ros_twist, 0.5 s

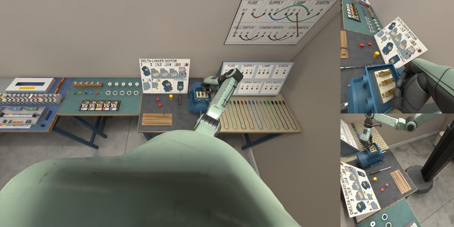R 736 -58 189, -2 -3 -100, 56 83 -4, 0, tips 22 43 129, 25 67 131, 8 53 87, -14 50 77. Base. Camera 92 20 914, 46 15 -88, 31 -95 0

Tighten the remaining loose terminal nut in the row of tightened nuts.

twist: {linear: {x: 0.000, y: 0.000, z: 0.000}, angular: {x: 0.00, y: 0.00, z: 0.00}}
gripper: {position: 0.003}
thumb: {thumb_x: -0.019, thumb_y: -0.015, thumb_z: 0.003}
index: {index_x: 0.012, index_y: 0.014, index_z: 0.003}
middle: {middle_x: 0.000, middle_y: 0.000, middle_z: 0.000}
ring: {ring_x: 0.000, ring_y: 0.000, ring_z: 0.000}
cmd_vel: {linear: {x: 0.000, y: 0.000}, angular: {z: 0.000}}
